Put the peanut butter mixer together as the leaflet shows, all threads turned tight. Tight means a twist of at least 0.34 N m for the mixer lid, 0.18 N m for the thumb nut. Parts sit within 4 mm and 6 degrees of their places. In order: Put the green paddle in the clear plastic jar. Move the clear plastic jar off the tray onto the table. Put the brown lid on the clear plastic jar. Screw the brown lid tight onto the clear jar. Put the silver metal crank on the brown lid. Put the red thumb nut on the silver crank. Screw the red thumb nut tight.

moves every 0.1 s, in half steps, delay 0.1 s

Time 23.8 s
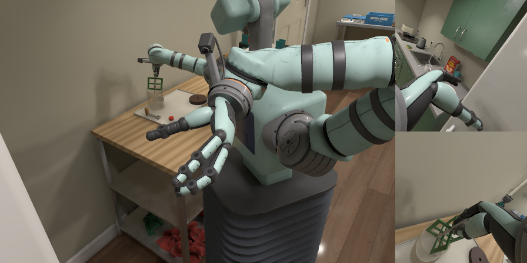C532 R440647627481597517513485598002t513533605i520549606m506545605e514622569 L486556324412527462459495591081t513510603i518411604m503411605e585541346

R489516508490500489500
R486512511490500489500
R488506507491500491500
R494500504495500493500
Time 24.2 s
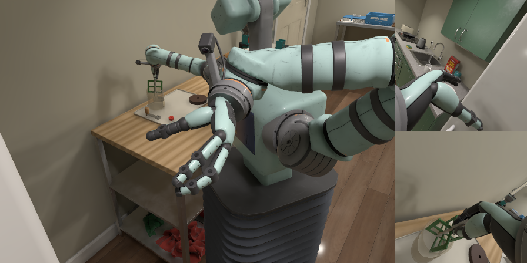C532 R438651629488599511512491599002t513533605i520549606m506545605e508621570 L486556325412527462459495591081t513510603i518411604m503411605e585541346

hold
hold
R503496499
hold
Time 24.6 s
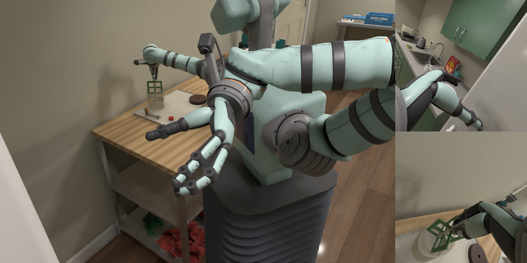C532 R437651629491599508512493599002t513533605i520549606m506545605e505620570 L486556324412527462459495591081t513510603i518411604m503411605e585541346

hold
hold
R496512503494500495500
R493530505488500488500
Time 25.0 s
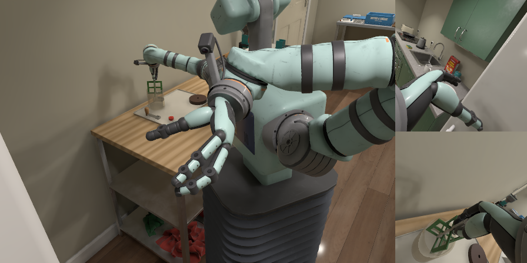C532 R437652630491599508512493599002t513533605i520549606m506545605e505620570 L486556324412527462459495591081t513510603i518411604m503411605e585541346

R491540505490500489500
R495546502493500492500
R498546499495500496500
R501544498
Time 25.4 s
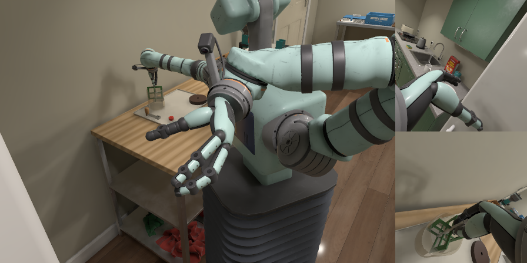C532 R436663631500600500512500599002t513533605i520549606m506545605e497621567 L486556324412527462459495591081t513510603i518411604m503411605e585541346

R503536499
R503526499
R502516496
R501508498
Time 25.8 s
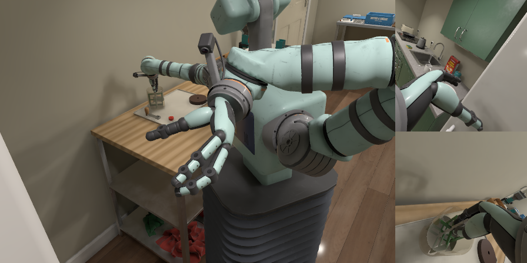C532 R436671631500600500512500599002t513533605i520549606m506545605e496624566 L486556324412527462459495591081t513510603i518411604m503411605e585541346

R503502499
hold
hold
hold
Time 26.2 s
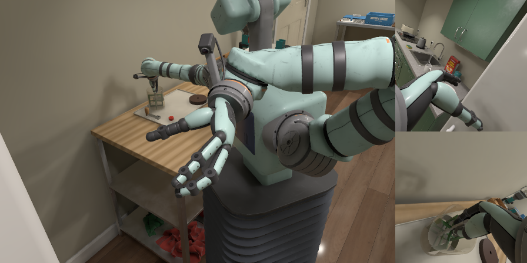C532 R436671631500600500511500599001t513533605i520549606m506545605e496625566 L486556324412527462459495591081t513510603i518411604m503411605e585541346

Rt501503499i500497499m500499500
Rt501500500i500500501m500500501
Rt500499500i500501500m500501500
Rt500499500i499502500m500502500
Rt500498499i499502499m500503499
Rt500497500i500503500m500504500
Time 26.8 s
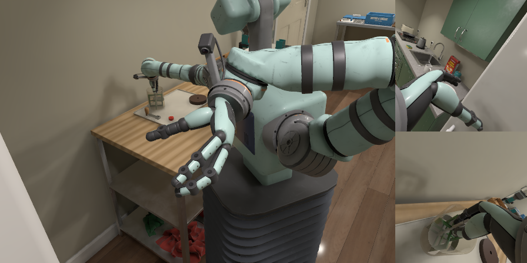C532 R436672631500600500512500599004t513531605i520551606m506545605e496625566 L486556324412527462459495591081t513510603i518411604m503411605e585541346

Rt500492500i500508500m500510500
Rt500491500i500507500m500510500
Rt500494499i500503499m500507500
hold
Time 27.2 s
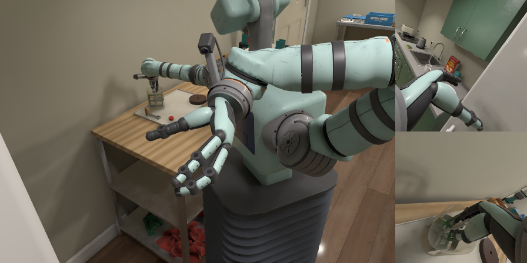C532 R436672631500600500512500599021t513523605i520558606m506555605e496625566 L486556324412527462459495591081t513510603i518411604m503411605e585541346

Ri500499500
hold
R501486498
R501468498
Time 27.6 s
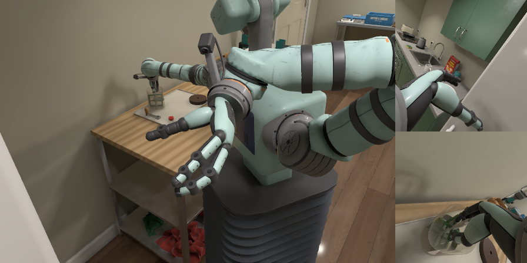C532 R436671631500600500512500599022t513522604i520557606m506557605e497624566 L486556324412527462459495591081t513510603i518411604m503411605e585541346

R503450499
R503438499e504472511
R501442498e502472510
R501456498
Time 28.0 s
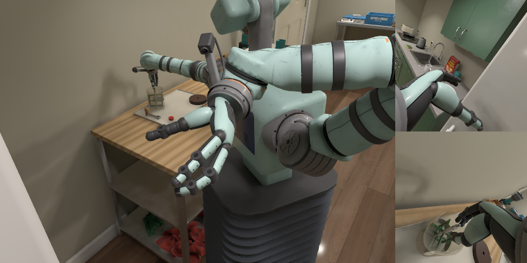C532 R436660631500600500512500599022t513522604i520557606m506557605e498619568 L486556324412527462459495591081t513510603i518411604m503411605e585541346

R501470498
R501480498
R501486498
hold
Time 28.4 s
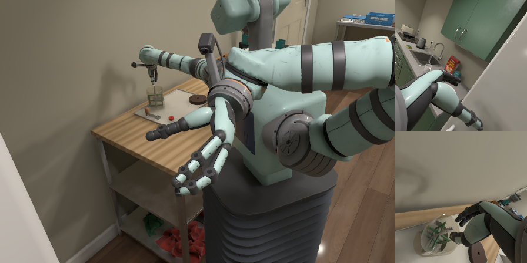C532 R436656631500600500512500599022t513522604i520557606m506557605e498618569 L486556324412527462459495591081t513510603i518411604m503411605e585541346

hold
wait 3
Rt499498501i500503500
Rt499486502i501517500m500509501
Rt497467498i500533495m499525499
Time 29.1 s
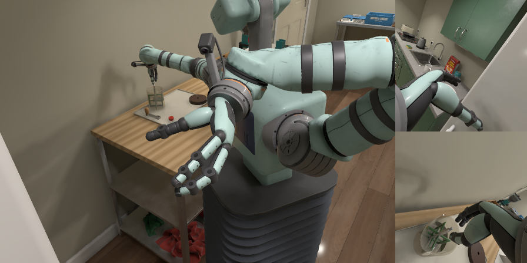C532 R436656631500600500512500599025t513521605i520559606m506557605e498618569 L486556324412527462459495591081t513510603i518411604m503411605e585541346

Rt499459491i498545486m498539493
Rt500463486i497533487m498542487
Rt501476485i498521488m498528488
Rt501487490
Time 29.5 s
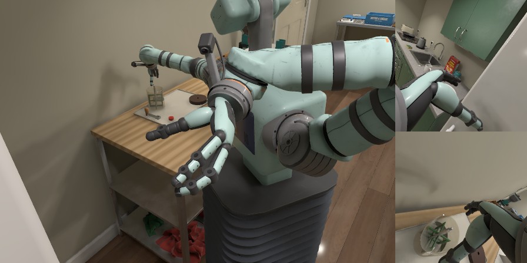C532 R436656631500600500512500599081t512477596i518604594m504600598e498618569 L486556324412527462459495591081t513510603i518411604m503411605e585541346

Rt501495495m500507495
hold
R506498496499498506500t500504504i500496504m500495504
R512502493498494517500m500495504
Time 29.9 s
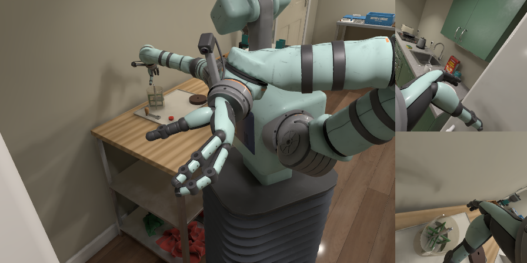C532 R436656630498600500511500599081t513470590i518609591m504609592e499618569 L486556324412527462459495591081t513510603i518411604m503411605e585541346

R513514495501496534500t500504504i500495504m500495504
R510528503506504552500t500503502i500495504m500496503
R504542506508508553500
R497554507507510537500t500502501
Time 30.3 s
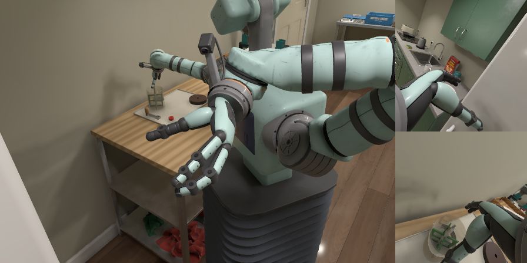C532 R437661631471596503511501599081t513474594i518604595m504603597e510625568 L486556324412527462459495591081t513510603i518411604m503411605e585541346

R494554504504508520500t500503502
R496538500503504508500t500501500i500497501m500499500
R501522498t501500500i500499500m499500500
R503510499t500500501m500501500
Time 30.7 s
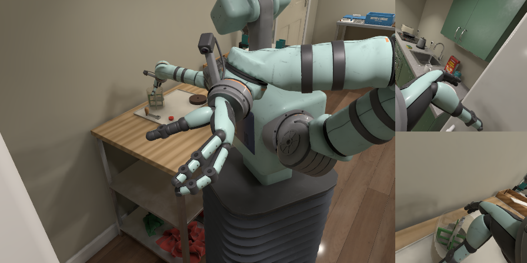C532 R436671632459591507516500599081t513476595i518601597m504602598e513633565 L486556325412527462459495591081t513510603i518411604m503411605e585541346

R503504499t500501501m500501500
hold
R501498498t499501500
Rt499501500
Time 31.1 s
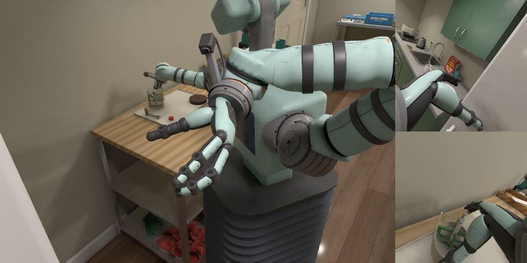C532 R436672632459591507516500599081t513476596i518601597m503603598e513634564 L486556324412527462459495591081t513510603i518411604m503411605e585541346

hold
Rt499501500
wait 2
Rt500499500i500498501m500497502
Ri500496503m500494504
hold
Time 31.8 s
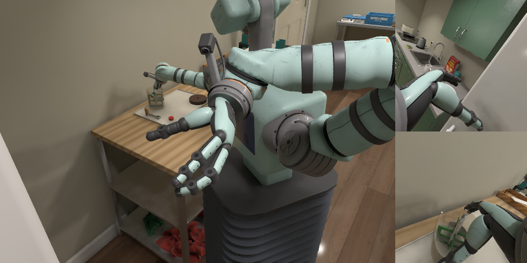C532 R436672632459591507516500599081t513478596i518599598m503600599e513634564 L486556324412527462459495591081t513510603i518411604m503411605e585541346

Ri500496503m500494503
Ri500495503m500494503
Ri500495503m500495503
Ri500495503m500496503
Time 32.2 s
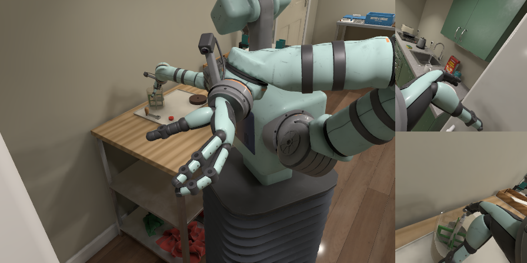C532 R436672632459591507516500599081t513477596i518594601m503593604e513634564 L486556324412527462459495591081t513510603i518411604m503411605e585541346

Ri500498501m500495502
Ri500499500m500494501
Rm500494500
Rm500495500
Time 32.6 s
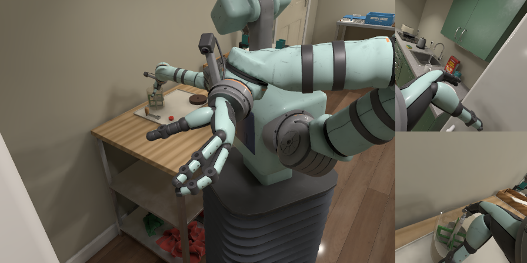C532 R436672632459591507516500599081t513477596i518593602m503586605e513634564 L486556324412527462459495591081t513510603i518411604m503411605e585541346

Rt500503502i500497501m500499500
Rt500511505i499491503m500497501
Rt501519507i499486504m500493501
Rt501518506i499486504m500491501
Rt500515504i500484504m500488500
Rt499514503
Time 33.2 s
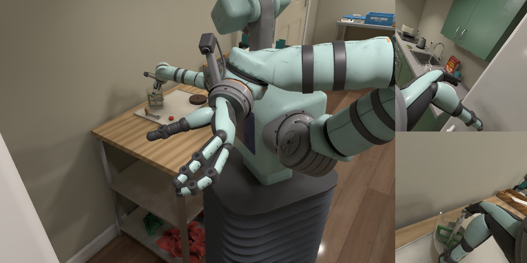C532 R436672632459591507516500599081t514486601i518590603m503586606e513634564 L486556324412527462459495591081t513510603i518411604m503411605e585541346

R500496500t498513503i500483504m500488500
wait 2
R501492498
R501480498
R501464498t497512503m501487500
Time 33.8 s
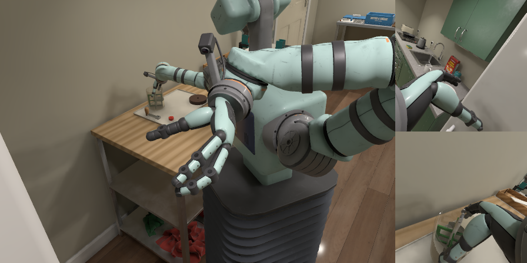C532 R436671632459591507516500599081t513487601i518590603m503586606e513634565 L486556325412527462459495591081t513510603i518411604m503411605e585541346

R501448494500498500500
R502438486501494498500
R503440466503482495500
R503450444505468489500e538478509
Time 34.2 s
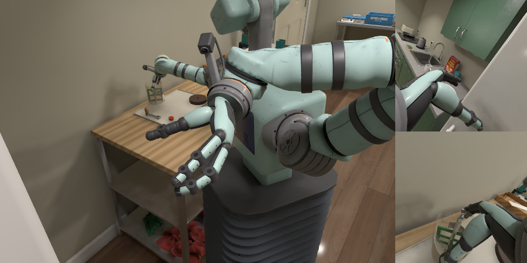C532 R436660628460592505509499600081t512486601i519589603m504586606e516630566 L486556324412527462459495591081t513510603i518411604m503411605e585541346

R503474419505456485500t499512503e549484504
R506494401504446482500e554490499
R506504392503440484500e553492497
R506508392501438485500t500511502
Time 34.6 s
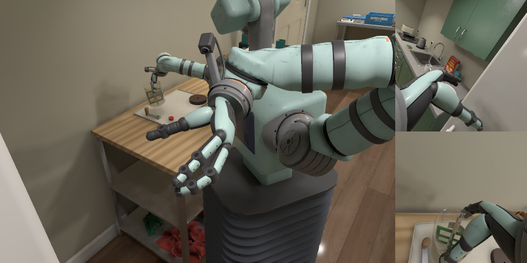C532 R437658608471596496471495596081t512486601i519589603m504586606e528628566 L486556324412527462459495591081t513510603i518411604m503411605e585541346

R508508391498436486500
R513506391497436488500
R517504391495436491500
R519504392493436492500t499509502i498482504m500486500
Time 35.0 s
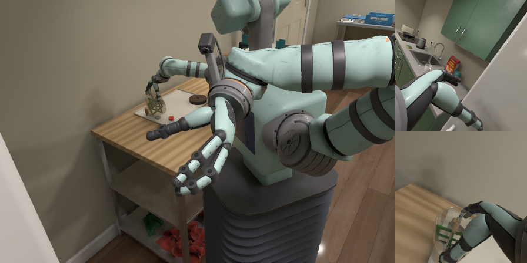C532 R440660584485598485430501572081t513487601i519590603m504586606e536625566 L486556324412527462459495591081t513510603i518411604m503411605e585541346

R523502393491436496500
R525500392490436497500e526498492
R527498393489438499500e520502492
R531498395487438500500e519498493
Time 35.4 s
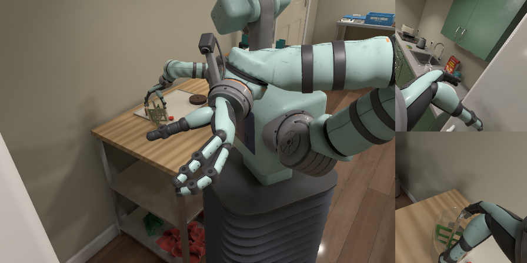C532 R446661561497597475405506532081t513486601i518589603m503585606e542624564 L486556324412527462459495591081t513510603i518411604m503411605e585541346

R533496396484440501500e514502494
R533496396483440503500
R532496398482440505500
R529500403481444507500
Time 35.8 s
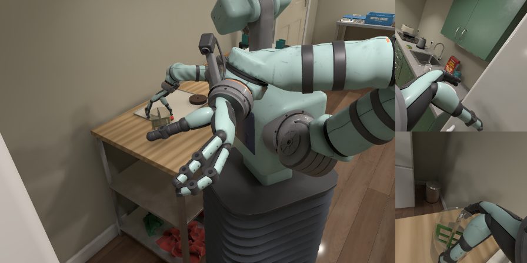C532 R452661541507594467400505492081t513486601i518589603m503585606e544625563 L486556324412527462459495591081t513510603i518411604m503411605e585541346

R524512423484458506500
R515524450488472503500e494534486
R508526475493486501500t497510502i500483504
R503522490
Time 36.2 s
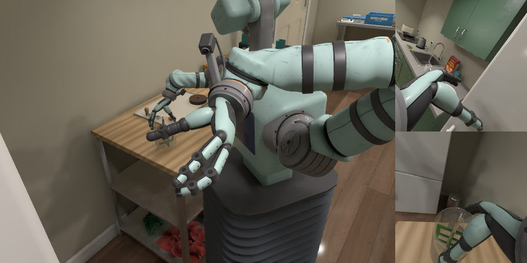C532 R457666527514591461407500464081t513486601i518589603m503585606e544631560 L486556324412527462459495591081t513510603i518411604m503411605e585541346

R499514497
R500506500
R500502500
hold
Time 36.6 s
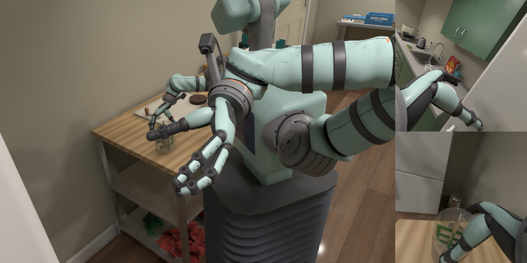C532 R457669526515591461407500464081t512487601i518590603m503585606e544633559 L486556324412527462459495591081t513510603i518411604m503411605e585541346

hold
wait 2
R501504498498498499500
R501514498496498498500t499509503i499481504m501486501
R500516500497500496500
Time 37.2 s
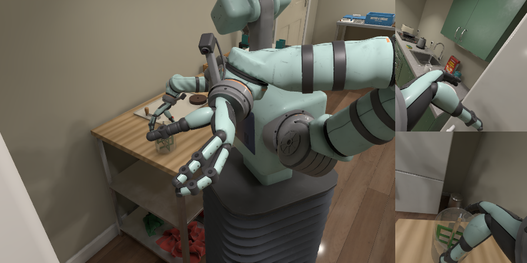C532 R457670526515590460407500464081t512487601i518590604m503585606e543634559 L486556324412527462459495591081t513510603i518411604m503411605e585541346

R500512500
R500508500498500499500t500512503i499483504m500488500
R500506500
R501506498499500497500
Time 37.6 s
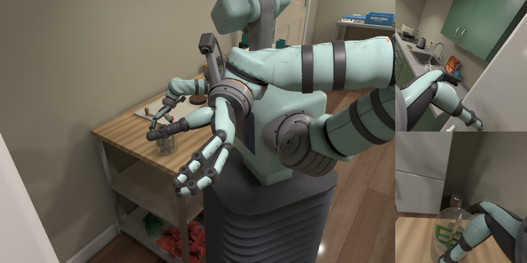C532 R457673526516589458407500464081t513485601i519590604m504585606e543635558 L486556324412527462459495591081t513510603i518411604m503411605e585541346

hold
R498504499
hold
Rt499508502i498485503m500490500
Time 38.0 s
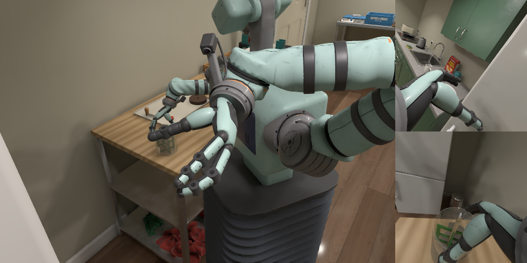C532 R457673526517589458407500464081t514486601i519591603m504585606e543635558 L486556324412527462459495591081t513510603i518411604m503411605e585541346

R501506498t499502501i499495502m500497501
Rt500499500i500501500m500501500
Rt499499499i500501499m500501500
R498504499t499499499i500499500m500501500
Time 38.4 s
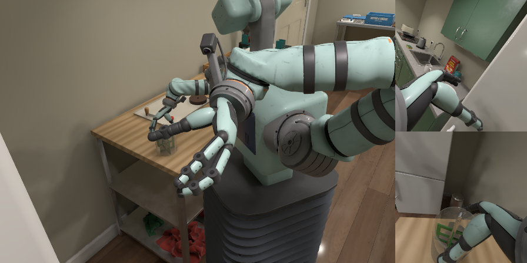C532 R457673526517589458407500464081t515483600i520595602m504587606e543635558 L486556324412527462459495591081t513510603i518411604m503411605e585541346

Rt498499499i500500499m500502499
Rt498496497i499505496m500507496
Rt500490493i499511492m500513492
Rt497489490
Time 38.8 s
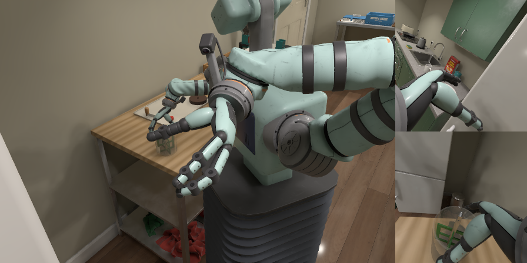C532 R457674526517589458407501464081t515477597i519599598m504594602e542635558 L486556324412527462459495591081t513510603i518411604m503411605e585541346

Rt496492491i499506496m500511493
Rt495496493
Rt496500497
hold
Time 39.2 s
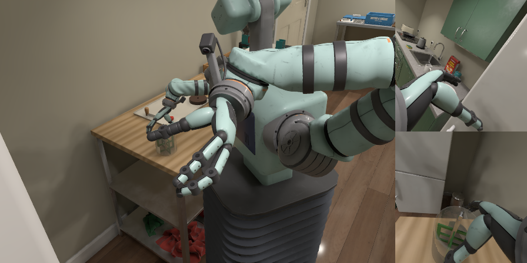C532 R457674526517589458407501464081t511469588i518605594m503605596e543635558 L486556324412527462459495591081t513510603i518411604m503411605e585541346

hold
Rt501500499
Rt502500500
hold
Rt503500500
Rt502501501
Rt502501501
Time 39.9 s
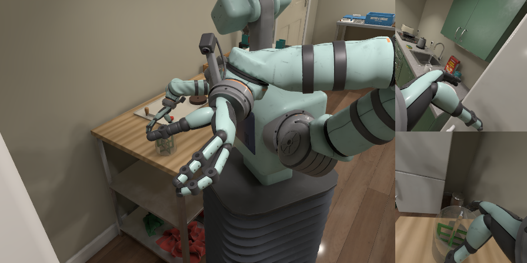C532 R457674527518589458407501464081t512470589i518605594m503605595e542635558 L486556324412527462459495591081t513510603i518411604m503411605e585541346

Rt502501502
Rt501502502
hold
Rt500502502
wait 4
R501494498
R501478498t499500500
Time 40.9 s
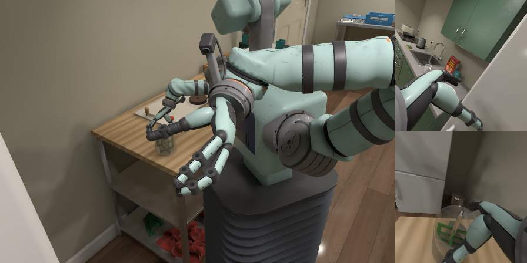C532 R457674526517589458407501464081t513472591i518605594m503605595e543635558 L486556324412527462459495591081t513510603i518411604m503411605e585541346

R499460497
R499442497t500501501
R500434500t500502502
R500446500e496474513
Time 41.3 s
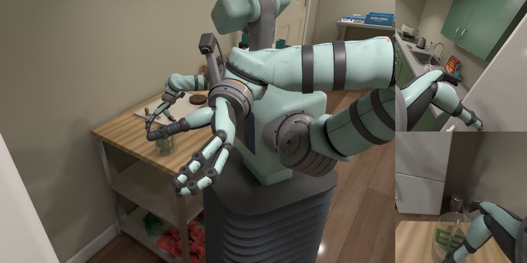C532 R457666526517589458407501464081t513472592i518605594m503605595e542630561 L486556324412527462459495591081t513510603i518411604m503411605e585541346

R501462498
R501474498
R500482500
hold
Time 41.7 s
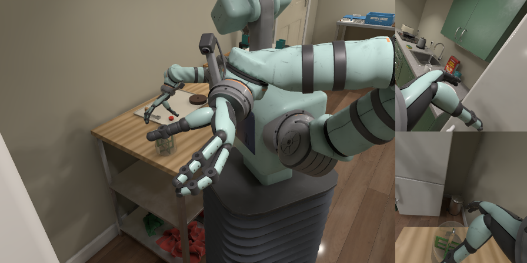C532 R457658526517589458407501464081t513474593i518605594m503605595e542625564 L486556324412527462459495591081t513510603i518411604m503411605e585541346

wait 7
R500498500
hold
hold
hold
L499502497
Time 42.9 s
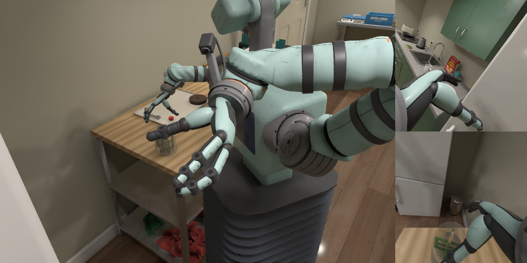C532 R457657527517589458407501464081t513474593i518605594m503605595e542625564 L486556324412527462459495591081t513510603i518411604m503411605e585541346

R501496498e500504500 L499510497e500508509
Re499506502 L499518497e500516513
R498494499e499508502 L498524499e499526511
R498494499e499508502 L498528499e500532509
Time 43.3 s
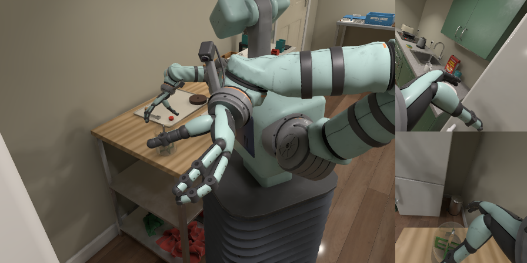C532 R457657526517589458407501464081t513474593i518605594m503605595e542626564 L486559324412527462459495591081t513510603i518411604m503411605e585543348

Re500510500 L499532497e501538507
Re501512498 L499536497501500498500e500544504
Re501512498 L501536498e498548499
Re501512498 L501538498e500552496
